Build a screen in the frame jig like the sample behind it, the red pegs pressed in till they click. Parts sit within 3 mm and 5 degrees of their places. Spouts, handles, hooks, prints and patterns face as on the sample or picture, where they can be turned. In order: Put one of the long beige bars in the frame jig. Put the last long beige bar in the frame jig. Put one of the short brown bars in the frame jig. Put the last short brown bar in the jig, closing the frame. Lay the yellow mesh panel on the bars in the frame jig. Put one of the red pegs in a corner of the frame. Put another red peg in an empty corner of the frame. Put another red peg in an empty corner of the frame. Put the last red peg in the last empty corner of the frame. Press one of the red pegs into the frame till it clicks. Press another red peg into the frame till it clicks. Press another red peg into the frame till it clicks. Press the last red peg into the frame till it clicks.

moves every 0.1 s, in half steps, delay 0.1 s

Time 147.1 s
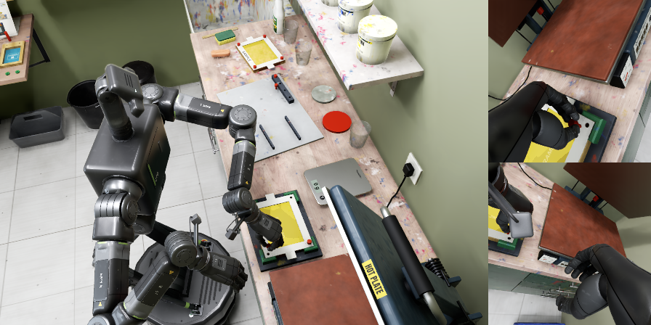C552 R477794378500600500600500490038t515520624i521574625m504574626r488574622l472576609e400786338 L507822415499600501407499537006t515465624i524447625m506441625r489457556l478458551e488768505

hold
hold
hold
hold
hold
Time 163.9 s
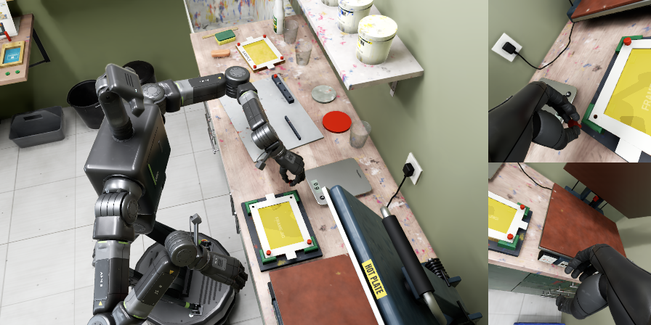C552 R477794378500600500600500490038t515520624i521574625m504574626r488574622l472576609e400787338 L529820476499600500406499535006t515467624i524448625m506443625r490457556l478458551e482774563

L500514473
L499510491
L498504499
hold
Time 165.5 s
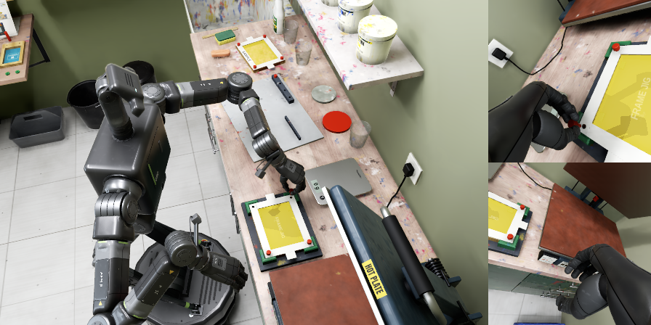C552 R477794378500600500600500490038t515520624i521574625m504574626r488574622l472576609e400787338 L530823471500600500407500538007t515467624i523447624m506443625r490457556l478458551e484777557

L500508500
L500510500
L499510502
L497510501
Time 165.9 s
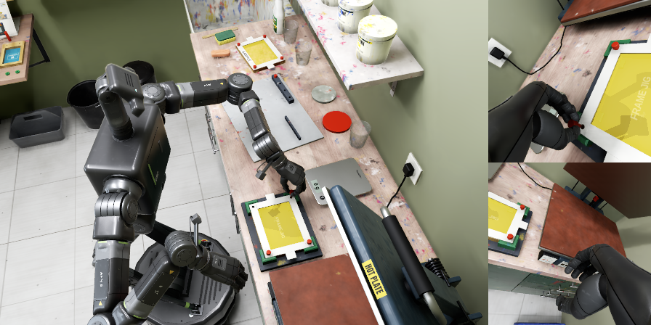C552 R477794378500600500600500490038t515520624i521574625m504574626r488574622l472576609e400787338 L530825471500600500407500538007t515467624i523447624m506443625r490457556l478458551e484777557

L497510501t499488496i500502500
L499510502
L499510502
L499510502
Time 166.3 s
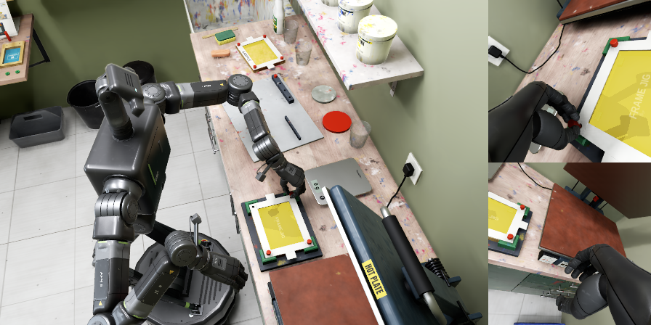C552 R477794378500600500600500490038t515520624i521574625m504574626r488574622l472576609e400787338 L530827471500600500407500538007t515467624i524447625m506442625r490457556l478458551e484779557

L499510502
L499510504
L499512504t499487496m499510495
L499514504t499485495i499503499m499511495
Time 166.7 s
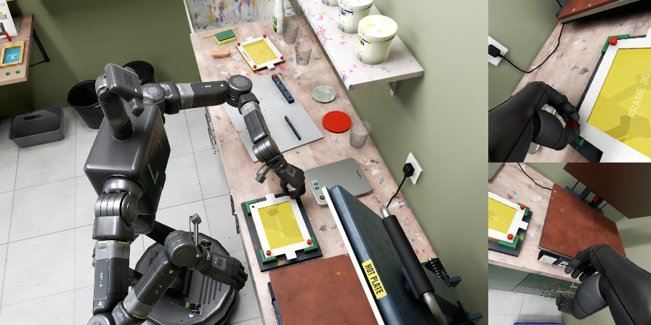C552 R477794378500600500600500490038t515520624i521574625m504574626r488574622l472576609e400787338 L530829471500600500407500538006t515467624i524448625m506443625r490457556l478458551e483780556

Lt499488496i499501499m499509495
hold
Lt499486495i500502499m500510495
Lt499485495i500503499m500511495
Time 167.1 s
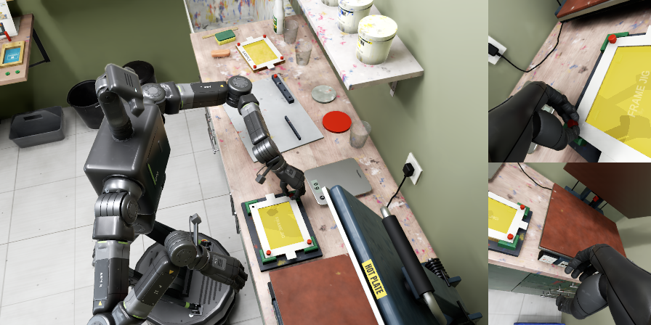C552 R477794378500600500600500490038t515520624i521574625m504574626r488574622l472576609e400787338 L530830471500600500407500538006t515467624i523447625m506443624r490457556l478458551e483781556

Li499504499
Lt500493498i499501500m499505498
Lt500501500i500499500m499500500
Lt500501500i500498500m500499500
Lt500502500i500498500m500498500
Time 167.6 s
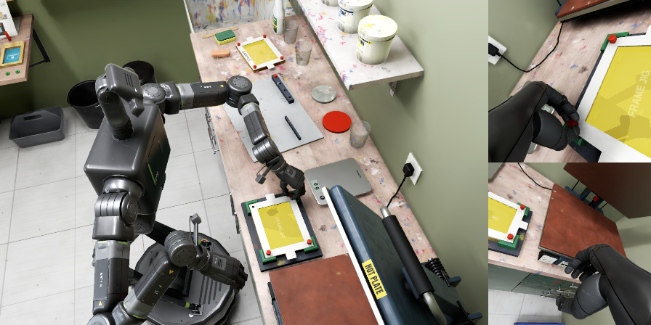C552 R477794378500600500600500490038t515520624i521574625m504574626r488574622l472576609e400787338 L530830471500600500407500538007t515467624i523448625m506442625r490457556l478458551e483781556

Lt500502500i500497500m500498500
Lt500504500i500496500m500496500
Lt500505500i501488500m500493500r500502504l500502504
Lt500503500i500490500m500492500r500501504l500501503
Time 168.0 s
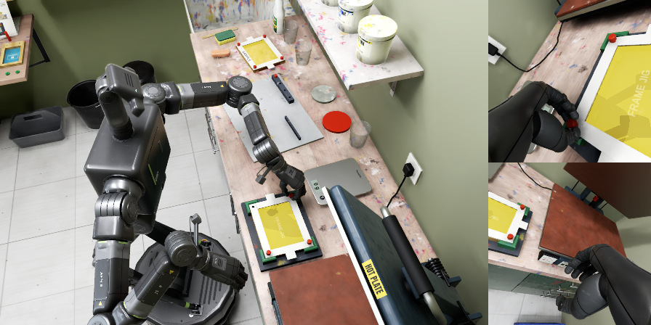C552 R477794378500600500600500490038t515520624i521574625m504574626r488574622l472576609e400787338 L530831471500600500407500538012t515470624i523445625m506440625r490457556l478458551e483781556

Li500493501m500493501r500502507l501502505
Ll501501503
Lm501499501r500500504
L499498502r500500502l500500502
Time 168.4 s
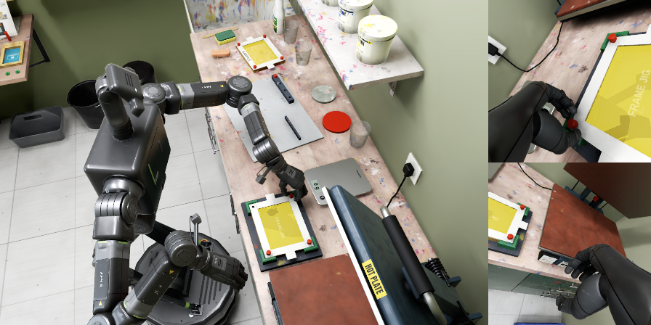C552 R477794378500600500600500490038t515520624i521574625m504574626r488574622l472576609e400787338 L530831471500600500407500538024t515473624i524434625m506433624r490459562l478460555e483781556

L499496502r500500502
L499494502l500500502
L499490502m500500501r500500501
L499484502m500501500l501500501e503488499
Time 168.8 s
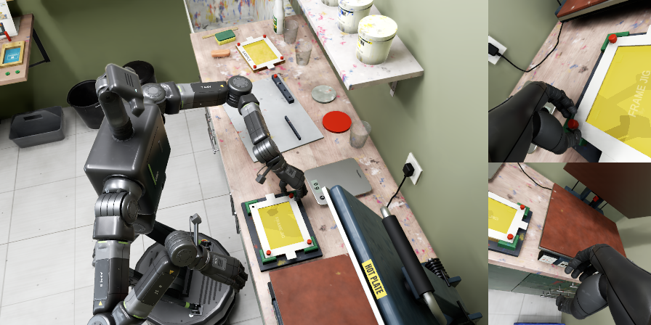C552 R477794378500600500600500490038t515520624i521574625m504574626r488574622l472576609e400787338 L530830471500600500407500538025t515473624i524434626m507432625r490460565l478461558e483781556

L499482504l501500501e504482501
L498482506e501488503
L498478518500498500500e498488514
L496470537500496500500
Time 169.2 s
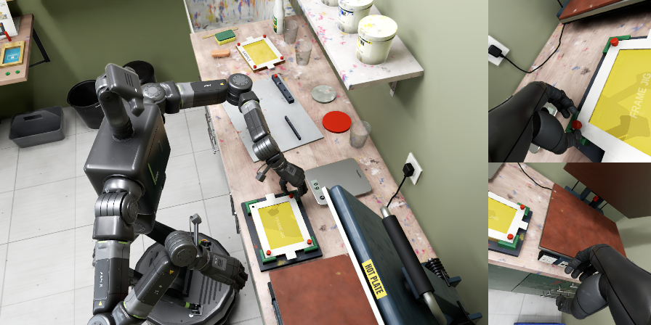C552 R477794378500600500600500490038t515520624i521574625m504574626r488574622l472576609e400787338 L530827471500600500407500537025t515473624i524434626m507433625r490460566l479461559e484778557

L497466568500492500500t500499500
L494466595500488500500
L495470612500486500500
L493478618500484500500
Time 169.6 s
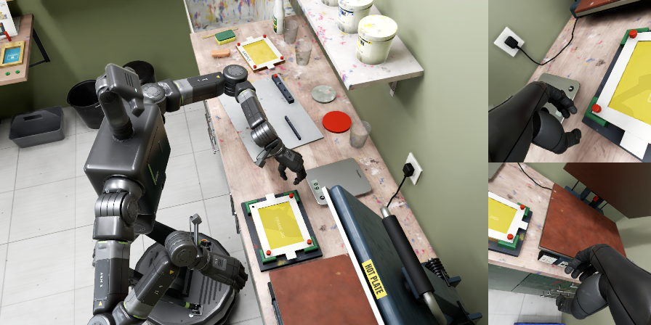C552 R477794378500600500600500490038t515520624i521574625m504574626r488574622l472576609e400787338 L529821485500600500405500532024t515473624i524434626m507433625r490460566l479461559e480775566

L494486620500484500500e441480584
L493494618502484501500
L495498618502484501500
L495500618500484500500
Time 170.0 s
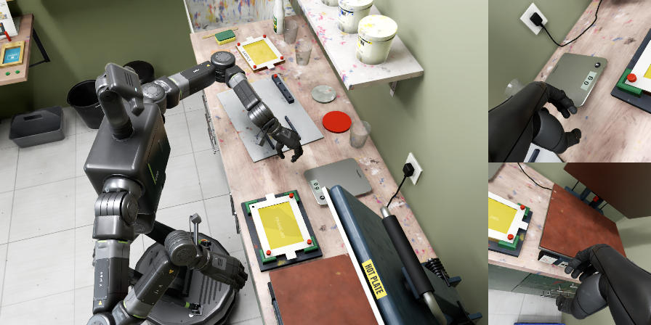C552 R477794378500600500600500490038t515520624i521574625m504574626r488574622l472576609e400787338 L528819508500600500402500521024t515472624i524434626m507433625r490460566l479461559e468772583

L494500620500484500500
L495498618500486500500
L495500618499486502500
L495498618500484500500
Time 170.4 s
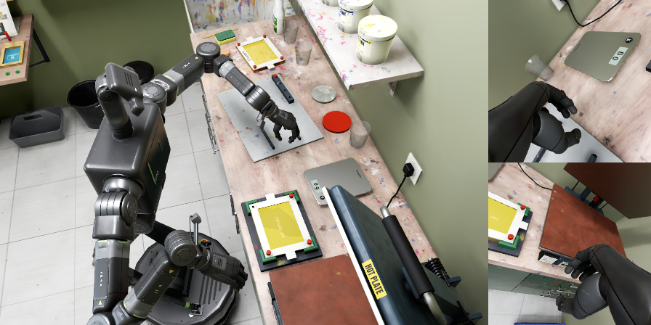C552 R477794378500600500600500490038t515520624i521574625m504574626r488574622l472576609e400787338 L527819532500600500401500511024t515472624i524434626m507433625r490460566l479461559e454770595

L495500618500484500500
L496498616502484501500
L495498618502484501500
L495498618500484500500
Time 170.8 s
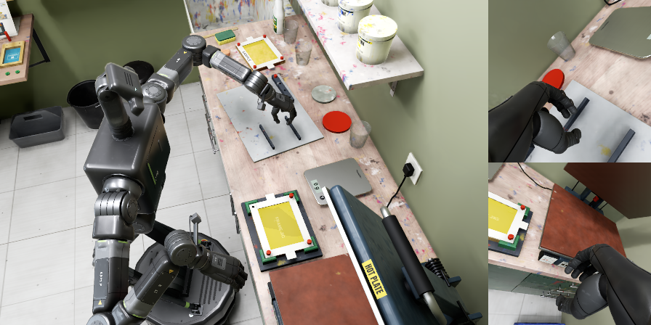C552 R477794378500600500600500490038t515520624i521574625m504574626r488574622l472576609e400787338 L526819556500600500400500500024t515472624i524434626m507433625r490460566l479461559e440767603

L495500618500484500500
L495500618500484500500
L496500616500484500500
L496498616500484500500
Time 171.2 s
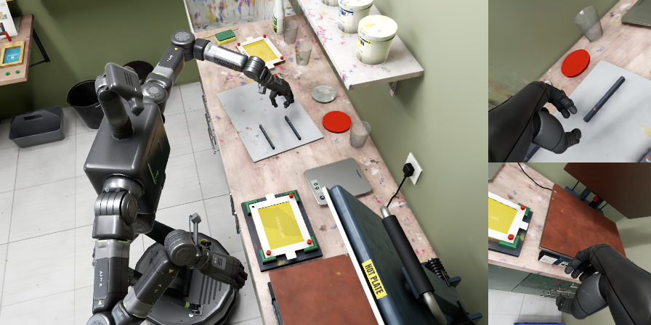C552 R477794378500600500600500490038t515520624i521574625m504574626r488574622l472576609e400787338 L525819576500600500400500490024t515472624i524434626m507433625r490460566l479461559e429763607

L496498616502484501500
L496498614502486501500
L496502616500484500500
L497504619500484500500
